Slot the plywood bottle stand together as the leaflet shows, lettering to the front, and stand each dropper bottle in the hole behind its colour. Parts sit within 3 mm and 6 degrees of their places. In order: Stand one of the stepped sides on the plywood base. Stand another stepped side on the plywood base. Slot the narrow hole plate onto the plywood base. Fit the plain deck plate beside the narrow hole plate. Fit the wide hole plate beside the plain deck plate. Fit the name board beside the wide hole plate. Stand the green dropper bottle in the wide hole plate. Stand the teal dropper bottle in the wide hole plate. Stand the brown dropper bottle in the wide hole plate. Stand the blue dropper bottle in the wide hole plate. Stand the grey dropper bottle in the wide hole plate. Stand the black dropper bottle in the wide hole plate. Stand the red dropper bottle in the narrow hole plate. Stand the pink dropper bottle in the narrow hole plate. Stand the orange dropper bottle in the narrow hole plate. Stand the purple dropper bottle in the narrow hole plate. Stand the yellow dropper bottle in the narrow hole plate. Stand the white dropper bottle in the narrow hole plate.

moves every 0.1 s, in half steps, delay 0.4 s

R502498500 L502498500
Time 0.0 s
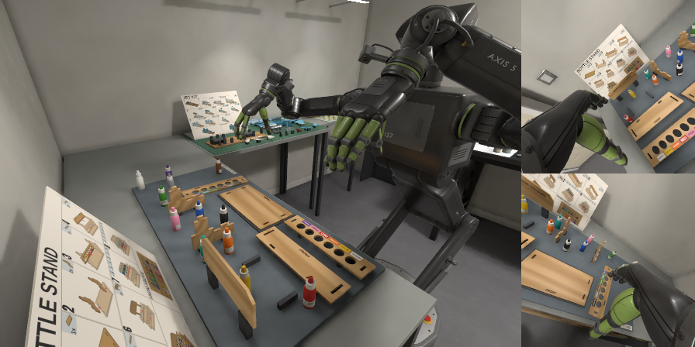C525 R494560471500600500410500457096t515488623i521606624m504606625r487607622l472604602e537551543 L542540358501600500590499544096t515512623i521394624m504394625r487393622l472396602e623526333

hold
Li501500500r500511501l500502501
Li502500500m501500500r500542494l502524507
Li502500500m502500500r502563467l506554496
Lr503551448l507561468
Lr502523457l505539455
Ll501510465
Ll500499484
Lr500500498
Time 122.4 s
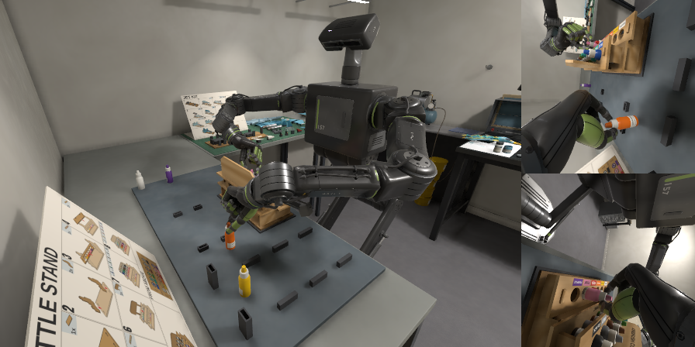C525 R491591453501571430600499499005t516533624i516561625m507545563r490543556l478542551e472549557 L480594381444582495508499400006t515469624i516440625m507456568r490460560l479460554e578557372

Rt500499500i500501500 L576448554500514500500
R500496502t500497500i500503500 L567456570500514500500m500499498r499499499l500499499
R500492502t500497500i500503500 L553462583502512498500
R500476502 L529468596502512498500
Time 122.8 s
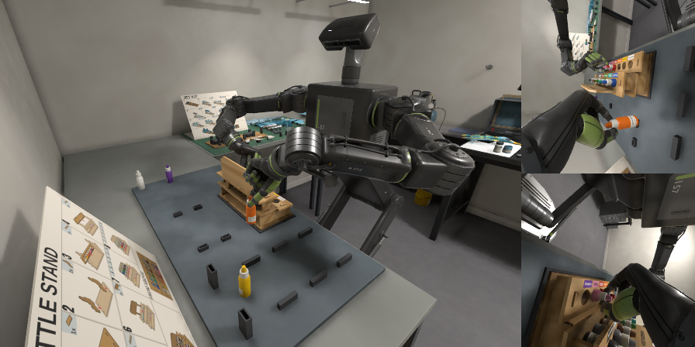C525 R491595453500571430600499499006t516532624i516561625m507545563r490543556l478542551e472552557 L493580387443582499502499400006t515469624i516440625m507456565r490459557l478459552e591551367

R500454502i500502500m500500502r500499502l500499501 L509476604500514500500
R493430505502504500500t500499500m500498507r500498506l501498505 L492488606500514500500e453490507
R482418510502510500500t500499500m499499508r500499504l500499503 L482500604502512500500
R459428518502518500500m499499507r501497504l501499505 L476522596502512500500
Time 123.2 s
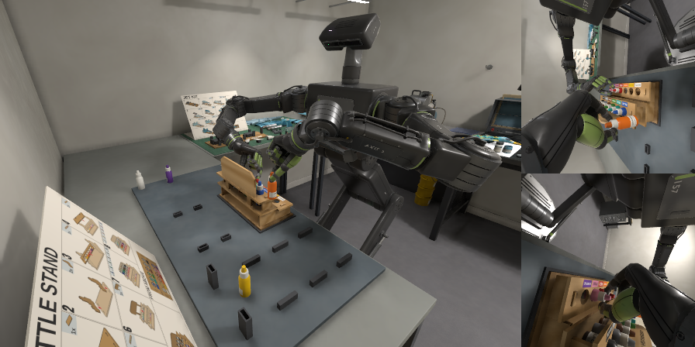C525 R491595453500571430600499499010t515529624i516564626m507545563r490543556l478542551e472552557 L508570404444583504491499400006t515469624i516440625m507455563r490458556l478458551e600548365

R434450527504524499500m500500505r500499504l501499504e510474531 L476546584500514500500
R415474533505530497500m500500502r500498503e513482534 L483564558500512500500
R407496535505532497500m500500502r500500502l500500502e512490530 L490568533500506502500
R407508537506532499500r500500502l500500501e511498524 L498556513500502502500
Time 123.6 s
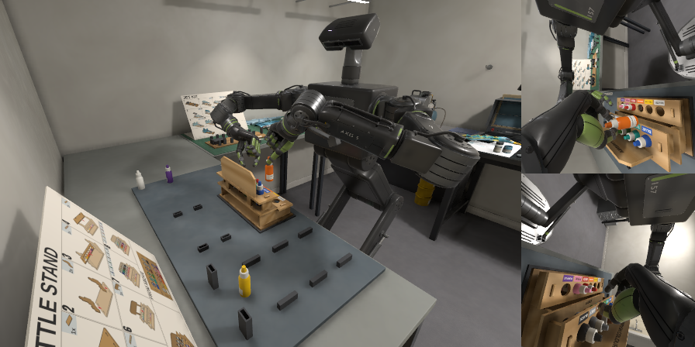C525 R488582454498572430600498496011t515528624i516566626m507543569r490542561l478540555e472547559 L506568424444583509483500401007t515469624i516440625m507455562r490458556l478458551e591546366

R407508537506532499500l500500501e511500522 L503534504
R408510539504532499500e507498515 L504514499
R408512539506532499500
R405510537506532499500 L502498500
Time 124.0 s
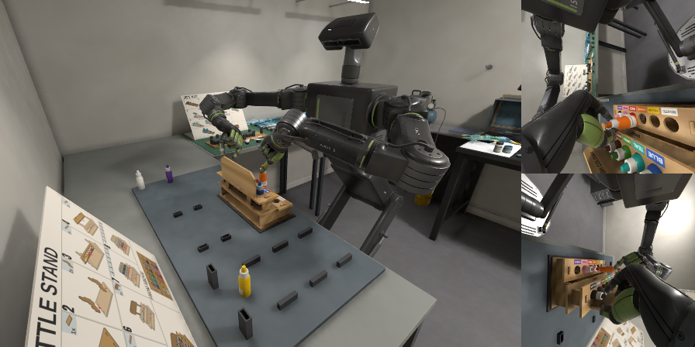C525 R468576462484574435596497472012t515528624i516566626m506543573r490540565l479539559e475543566 L502582438445583514475500403007t515469624i516440625m507455562r490458556l478458551e582552370

R405510535506532499500
R407510537506532499500
R407508537506532499500
R405510535506532499500e490494482
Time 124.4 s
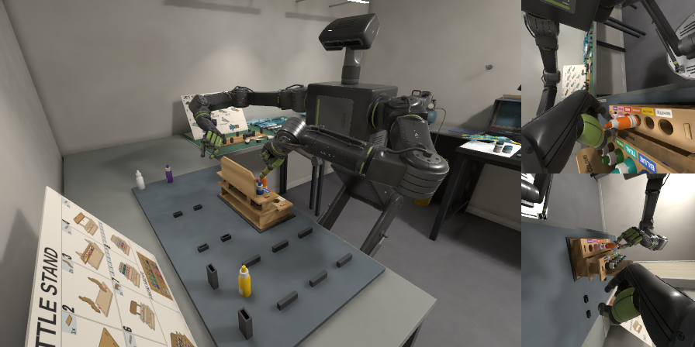C525 R446579471470577444586497450012t515528624i516566626m506543574r490540566l479539560e477542570 L502586438445582514475499403007t515469624i516440625m507455562r490458556l478458551e583555370

R407512535504530501500
R414516531504526501500
R426524529504522499500
R449528518502514500500
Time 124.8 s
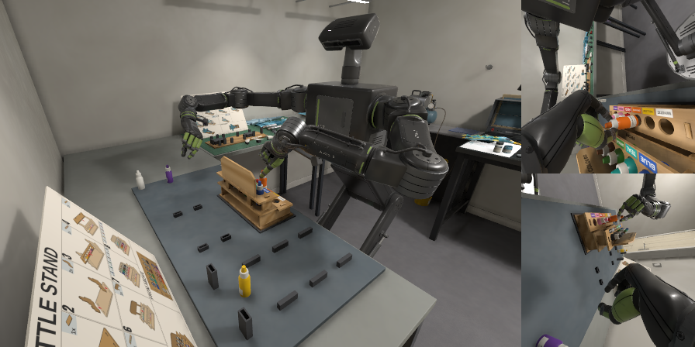C525 R427581478461580454574497433012t515528624i516566626m506543574r490540566l479539560e476543568 L502585438445582514475499403007t515469624i516440625m507455562r490458556l478458551e582555370

R473530509502506502500
R493518504
hold
hold
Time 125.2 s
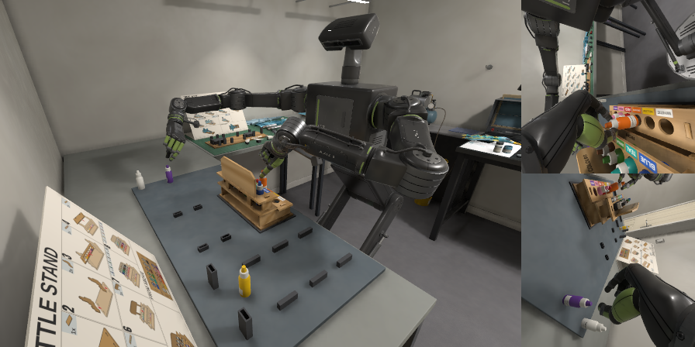C525 R406587487454582465558498419012t515528624i516566626m506543574r490540566l479539560e474544563 L502585438445582514475499403007t515469624i516440625m507455562r490458556l478458551e582555370

R502496500
hold
R502502500
R502514500498502500500 L505500503498502500500
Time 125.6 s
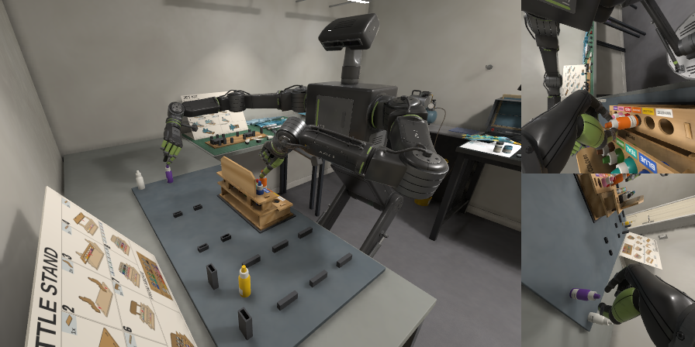C525 R404590488453582467557500418012t515528624i516566626m506543574r490540566l479539560e473545560 L502585438445582514475499403007t515469624i516440625m507455562r490458556l478458551e582555370

R502524500 L505502503
R504528499 L502504502498500500500
R504522499t500504501i500494500 L502508500
R504512499 L504510499
R504504499t500505500i500494500 L504508499
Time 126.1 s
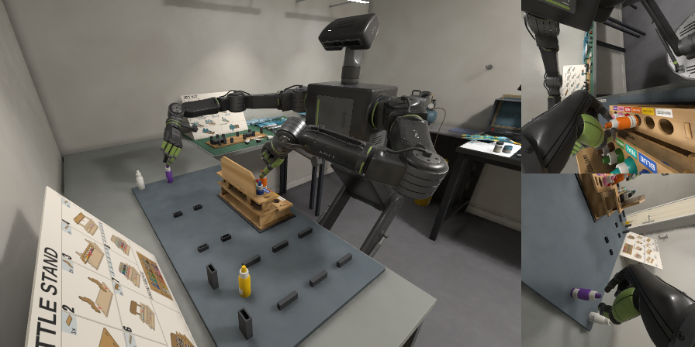C525 R404592488453581466557499418012t515528624i516566626m506543574r490540566l479539560e473546560 L502586439445582514474499403007t515469624i516440625m507455562r490458556l478458551e582555370

hold
Rt501505498i501494498
Rt501509497i502490496m500500498r500501498l500500498
Rt501513496i502487495m500500497r500500497l501500497
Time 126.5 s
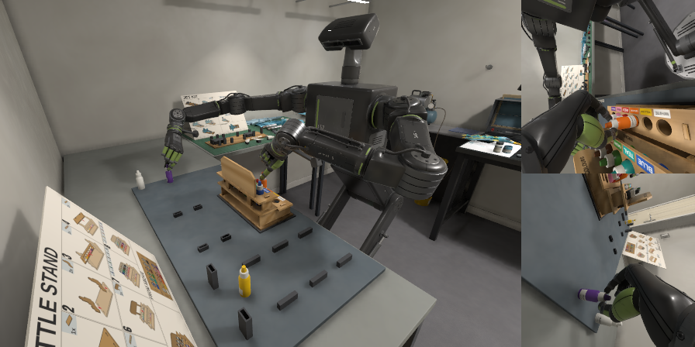C525 R404597488452581466557499418008t515530625i516562626m506543574r490540566l479539560e473549560 L502588439445583513474498403007t515469624i516440625m507455562r490458556l478458551e582556370

R502498500m500500497r500500497
Ri501489497m500500497r500500497l501501497
Rt501511497i501491497m500500497r500500497
R506488499t501506499i501495499m500500497r500500497l500500498e500488502 L502506500
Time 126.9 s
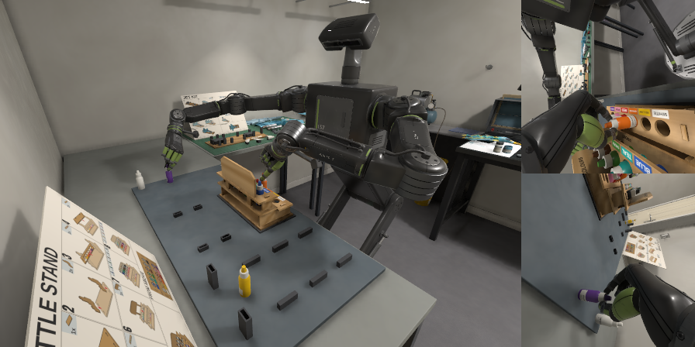C525 R404597488452581466557499418006t515531624i516561625m506543574r490540565l478539559e473549560 L502588439445583513474498403007t515469624i516440625m507455562r490458556l478458551e582556370

R511474496m500500497r500501497l500500498 L502520500
R531458492500496502500l500501498 L502530500
R560448484500488502500m500501499l500501499 L504534499
R582446482500480500500 L504530501
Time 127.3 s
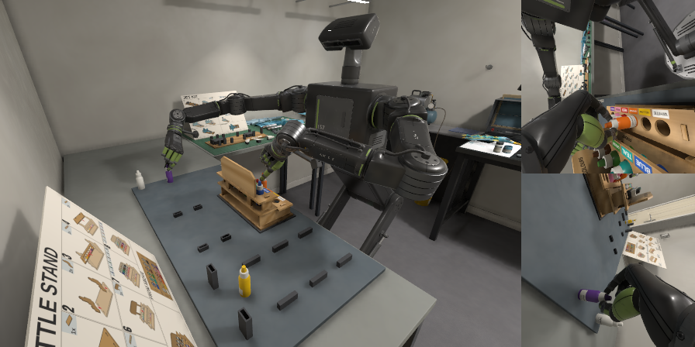C525 R404597488452581466557499418005t515532624i515561625m506543570r490540561l479540555e473549560 L502588439445583513474498403007t515469624i516440625m507455562r490458556l478458551e582556370

R594448479500474500500 L504520501
R596454479500472500500i501492498 L502508500t501494499i501505499
R598460479500470498500t501508498m500500499r500501500 Lt499500500i500501500
R598462479500470498500t501509497i501490497m500500498r500501499l500500499e507486515 Lt500502500i500498500
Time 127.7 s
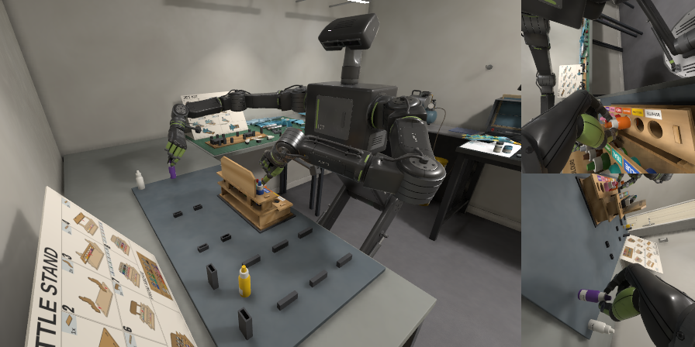C525 R410590486453581465560500420006t515532625i516561626m506544567r490541559l479541553e475545565 L502594439445583513474498403007t515469624i516440625m507455562r490458556l478458551e583559371

R598462479500470498500t501511497i501489497m500500497r500501498 L502496500t500504500i499496500
R599464476500470500500t501511497i502488496l500501498 L504486499
R599466474500472500500t501512497r499501498 L504466499i500496500m500500501r500500501l500500501e497478495
R598466472500472498500m500501499 L503444493500498502500t499500500m500501505r500500503l500502504
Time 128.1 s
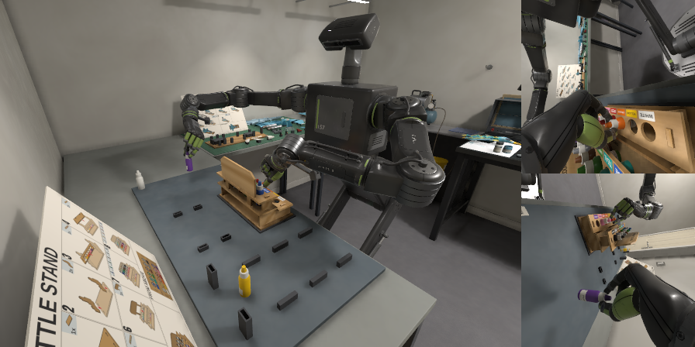C525 R428582481460581457573500431006t515532625i516561626m506544567r490541559l479541553e478542571 L502597439445583513474498403007t516469624i516440626m507455562r490458556l478458551e583561371

R596466469500470498500 L507426484500496502500t500499500m500501504r500501504l500501503
R595470463500470500500t501511497i501490497e486486472 L511426463500492502500m500501507r500501507l501501504
R595476457500470500500t500507498i500494498e483484465 L515442434501486504500t501500500
R587494456500472498500t500506498i500495498m500499501r500500501l501499501 L517462411501482506500t500501500m500500503r500501505l501502504
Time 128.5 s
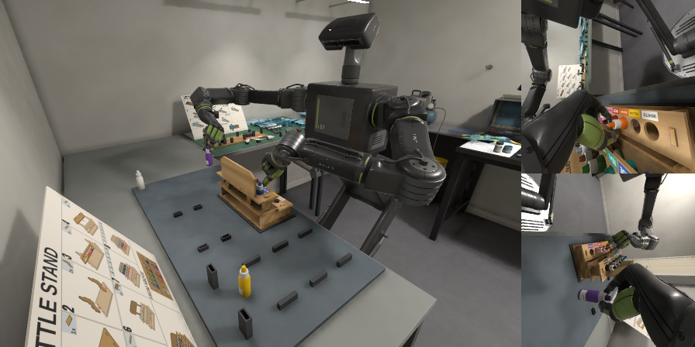C525 R452573475471581449587500451006t515532625i516560626m507544564r490542557l478542551e479540573 L502594439445583513474498403013t515473624i515435626m507455562r490458556l478458551e583558371

R573522459502474498500m500499502r500499502l501499502 L517482399499480506500m499500502r500500502
R553546469500478500500m500499503 L508492396499480506500m499500502r500500502l501501503
R531564482500484500500t501505499r500499502 L498500396501480506500e547496493
R515562493500490498500 L490502400501480506500m500500502
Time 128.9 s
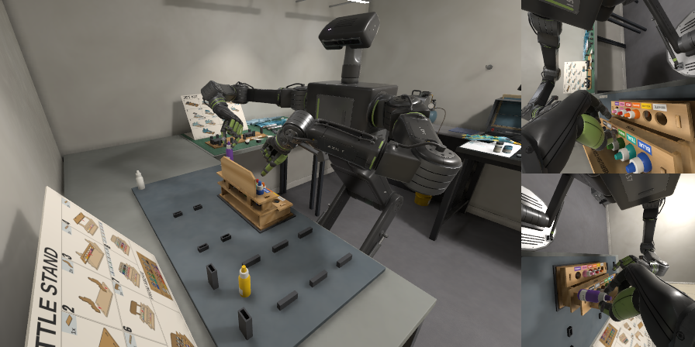C525 R471568469482581444595500469006t515532625i516560626m507545563r490543556l478542551e476537568 L503581433443582510479498402012t515472624i515434626m507457569r490459562l478460555e588551368

R506546499 L486504401499480506500m500500502
R500524502498498500500 L482508402499480506500
R500508502 L478510400499480506500
L476512401499480506500
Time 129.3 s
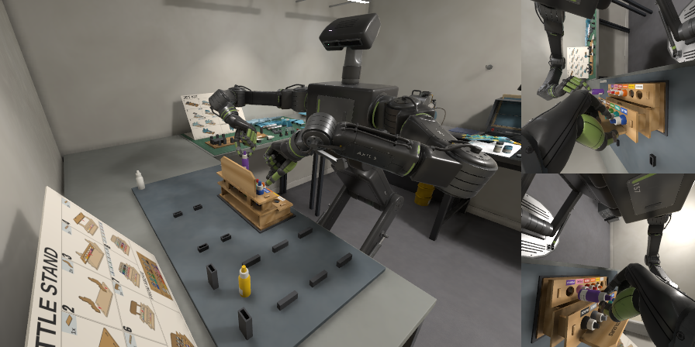C525 R485575460492582443599500487006t515532624i515561625m507544565r490542558l478541553e473541560 L505577410439579502494498400013t515473624i515434626m506457572r490460566l479461559e601551365

L474512401499478506500e492504502
L473514403499478506500e482502502
L473518405499480506500e476504503
L474524411499482506500
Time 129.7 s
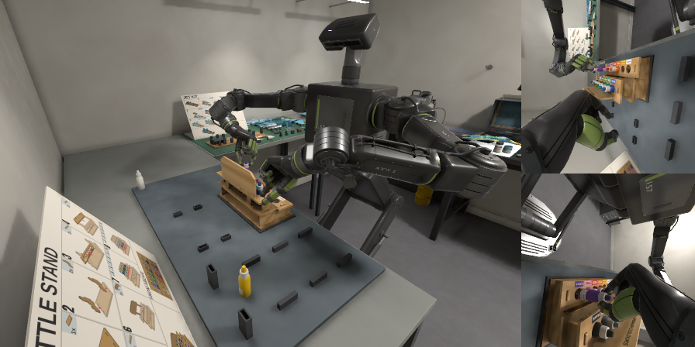C525 R486584460495581442600499490006t516531624i515561625m507544566r490541559l478541553e473544560 L501580385435576492511498401013t515473624i515433626m506457574r490460566l479461559e605552365

L476530419499484504500
L482534438499488504500
L489536464
L497526484
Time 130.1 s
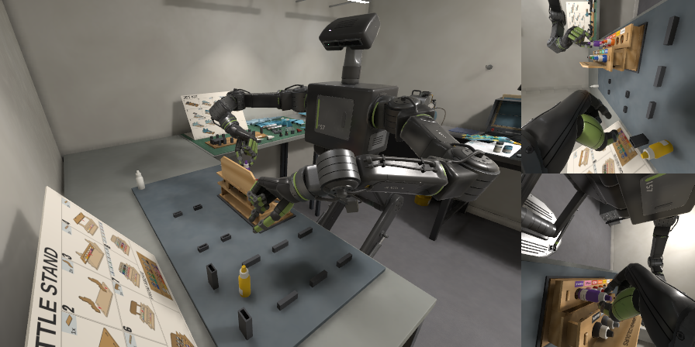C525 R486584460495581442600499490006t516531624i515561625m507544566r490541559l478541553e473544560 L494583363434573482526499403013t515473624i515433626m506457574r490460566l479461559e602553365

hold
L500500502
hold
hold
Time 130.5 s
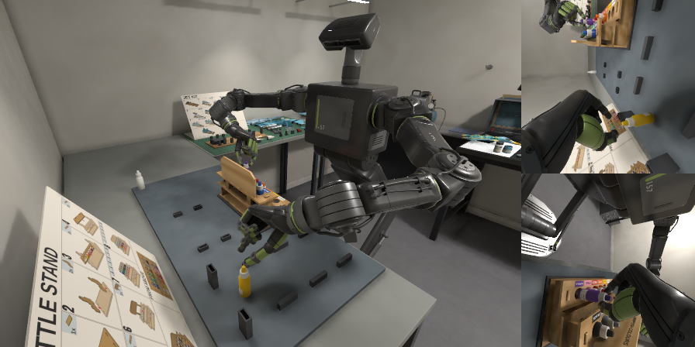C525 R486584460495581442600499490006t516531624i515561625m507544566r490541559l478541553e473544560 L490591349434571477534500406013t515473624i515433626m506457574r490460566l479461559e595557367

hold
R502502500500500502500 L502510502500498500500
R502508500501500504500 L502522502
R502510502501498504500 L502528502
R502510502 L502526502t500495500i500506500
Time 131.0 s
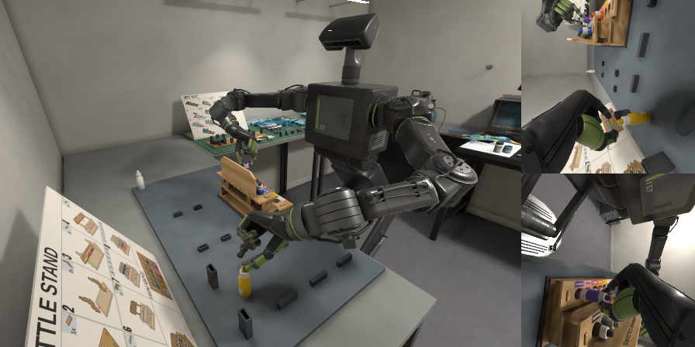C525 R486583460495581442600499490006t516531624i515561625m507544566r490541559l478541553e473544560 L490593348434571476534500406013t515473624i515433626m506457574r490460566l479461559e595558367

R502506502t499506499i501494499m500500501l500500501 L502520502
L502510500i500507499
Lt500496500i501505500
L502500502i501506498r500500499
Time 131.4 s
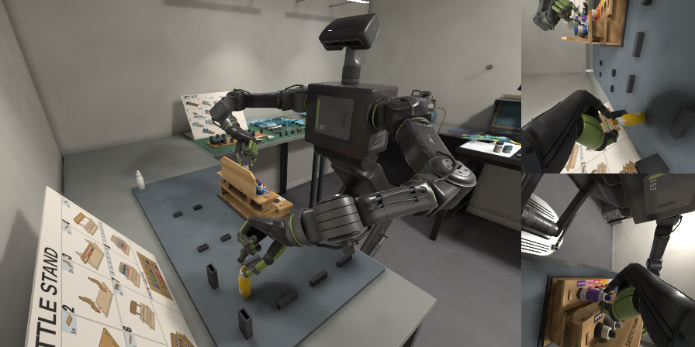C525 R486585459494581442600501491006t516531624i515561625m507544566r490541559l478541553e473544559 L490597348434571476535500406013t515473624i515433626m506457574r490460566l479461559e595560368

Lt501492498i501509497m500500498r500500497l500499498
Lt502489496i502513495m500500497l500500497
Lt502488496i502511496m500500497r500500497
Lt502487496i502512496m500500497r500500497l501500498
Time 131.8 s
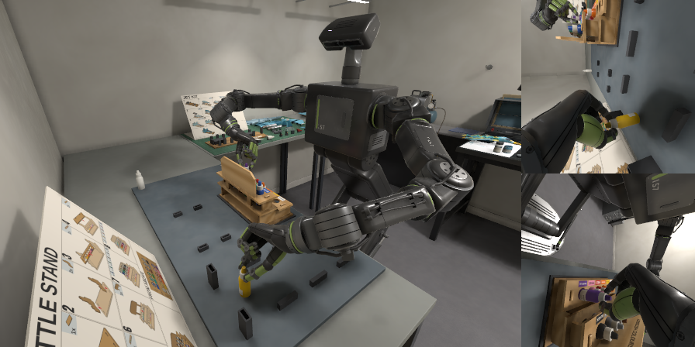C525 R486586459494581442600502491006t515532625i516561626m507544567r490542559l478541554e473545559 L490600348434571476535500406007t515470624i515438626m506457574r490460566l479461559e595561368

R502500502 L502496502m500500497r500500497l501499498
R501512504498500498500e501498506 L504484507t502488497m500500497r500500497l501499498
R501526506495500497500 L510472518500502500500e515486493
R501532504 L525464546500508500500i502512497m500500497r500499497l500500498e537482491
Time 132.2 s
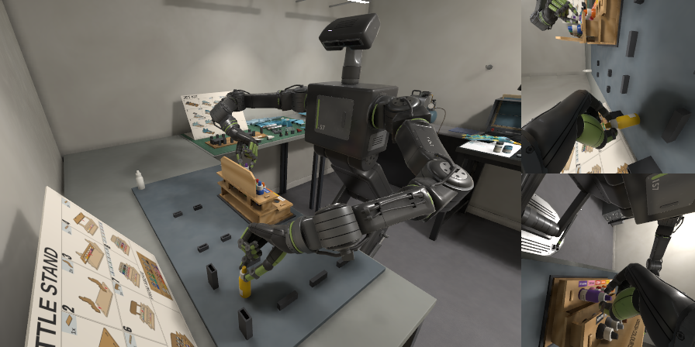C525 R486586460494581442600501491006t515532625i516561626m507544567r490542559l478541554e473545559 L490600348434571476535500406006t515469624i516440625m506456571r490460563l479461557e595561368

R500532502t502506498 L540462569500514500500e555484491
R502526502 L552468586500520500500
R502514502t501504499i501495499 L554472589500524500500m500500497r500499498l500499498
Rt499501500i500498500 L555474591500524500500
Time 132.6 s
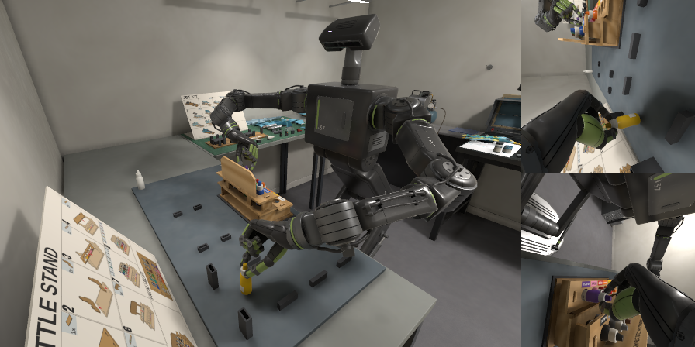C525 R486589460495581441600500491006t514532625i516561626m507544567r490542559l478541554e473545560 L491598350434571476534500406006t515469624i516440625m506456568r490460560l479460554e597560367

Rt499499500i500501500 L555476593502526500500
Rt499497500i499503500 L555478593502526500500m500499499r500499499l500499499e541488500
R500492500t500495500i500505499 L555478593500526500500e539486500
R500476502m500500502r500500502l500499502 L551478594500526500500e529490500
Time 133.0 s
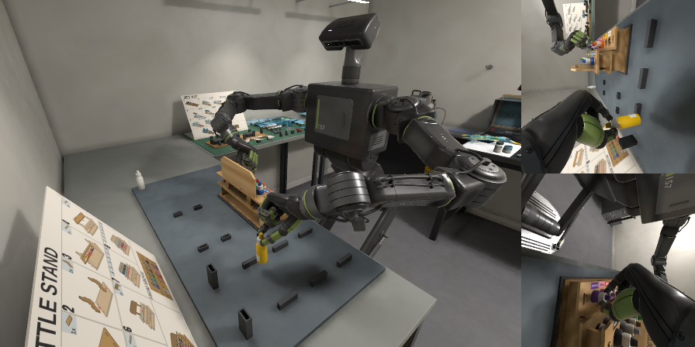C525 R486595460495580441600500491006t516532624i516562626m507544567r490542559l478541554e473547560 L501591367431571485521499402006t515469624i516440626m506456565r490459558l479460552e609557366

R500454502500502500500t500498500m500501503l501498503 L546482597502526500500e516494501
R493428504500508500500m499501504 L532480600502526500500
R480414504500516500500t500501500i499500500m500500502r500500502l501499503 L516480603502526500500
R462426505500526500500m500500502r500500502 L490482602500526500500
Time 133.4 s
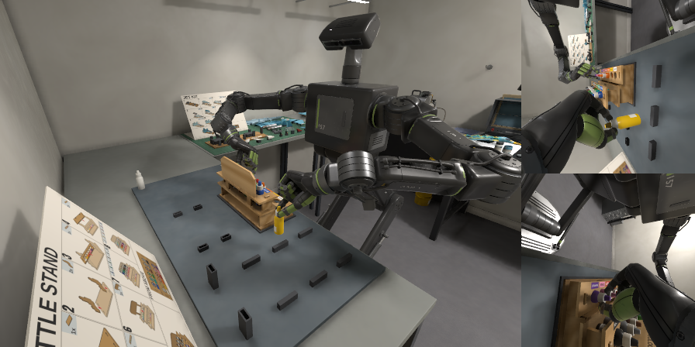C525 R486595460495580441600500491011t515528625i515564626m507544567r490542559l478541554e473547560 L513586387430571497503500400006t515469624i516440626m506455563r490458556l478458551e619555366

R446450507500534500500m500500502r500500502 L466486596500526500500
R436472509500538500500i500499500r500500502l500500501 L450496585502522500500e401514505
R434488509500538500500m500500502r500500502 L447508570502518500500e410512510
R434496509500538500500l500500501 L462520546500510500500
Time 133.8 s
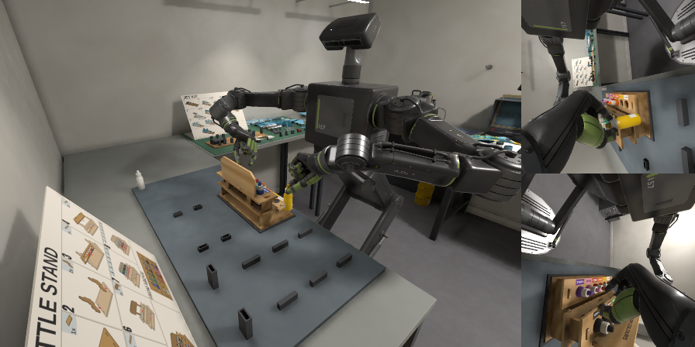C525 R484581460491580441599500485015t515526625i515567625m506545571r490541562l479539557e473542562 L520582409431571511484500401006t515469624i516440626m506455563r490457556l478458551e619555365

R434502509500538500500m500499501r500499501 L480526524500504500500
R436504507500538500500m500499501r500499501 L494516509500502502500
R436506505500538500500 L500506500
R434506505500538502500
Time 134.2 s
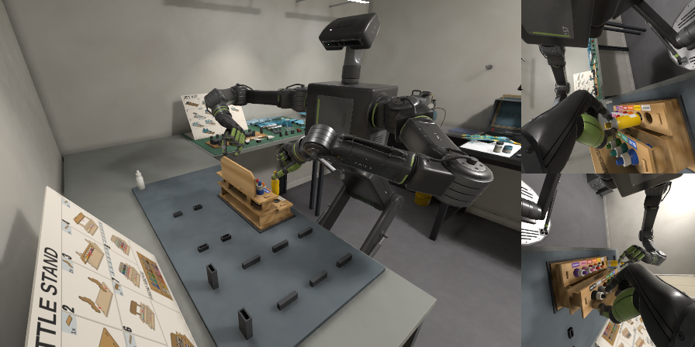C525 R470574462476581446591499459014t515527625i515567625m506544573r490541564l478539559e475539567 L510582428434571523468501405006t515469624i516440626m506455563r490457556l478458551e599558366

R432506507500538502500
R432506507500538500500e499492496
R434506507500538500500e496492493
R434504505500538502500e496492493
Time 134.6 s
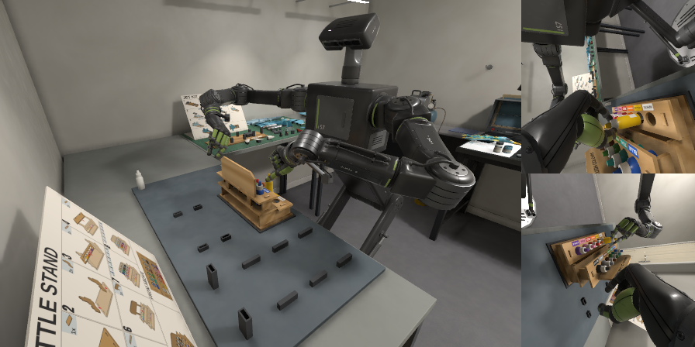C525 R454575464463581455576498435013t515527625i515566625m507543574r490540566l478539560e477539569 L507586431434571525466501406006t515469624i516440626m506455563r490457556l478458551e595560368

R434506505500538502500e493494485
R434504505500538500500e493490483
R434506505500538500500e489496478
R432504505500538502500e489496474
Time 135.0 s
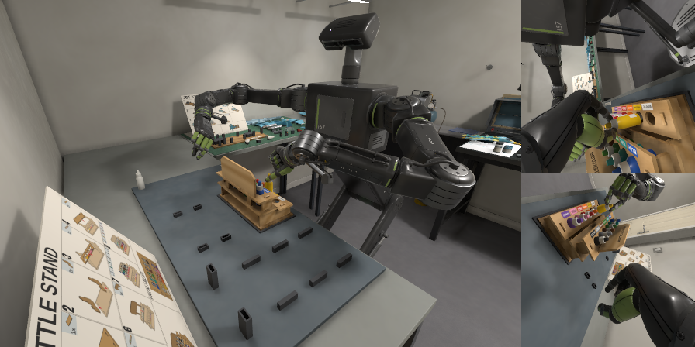C525 R441577466453581466557498418013t515527625i515566625m507543574r490540566l478539560e476538568 L507586431434571525466501406006t515469624i516440626m506455563r490457556l478458551e595560368

R434506505500538502500e488496472
R432506505500538500500e487494466
R432506505500538500500
R432506505500538500500
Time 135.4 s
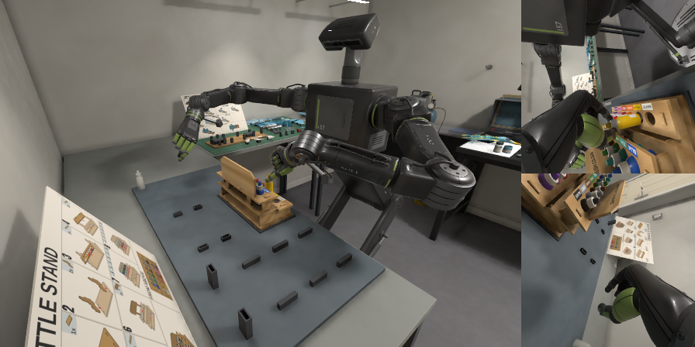C525 R423579468445582482528498404013t515527625i515566625m507543574r490540566l478539560e475537565 L507586431434571525466501406006t515469624i516440626m506455563r490457556l478458551e595560368

R433504503500538502500
R432508505500538502500
R432510505502536500500
R428518506502534500500
